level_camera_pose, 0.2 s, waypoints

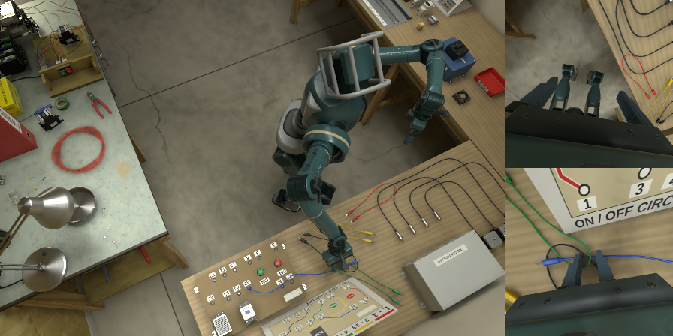R 368 1511 209, 20 89 -42, -90 0 -43, 26. L 653 1283 726, 0 100 0, -34 0 -94, 110. Base. Camera 1532, 1 92 40, 100 -1 0
R592878302520589458410500457026 L663821432500600500466500406110 B500500500

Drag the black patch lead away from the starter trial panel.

R592879302520588458410500457026
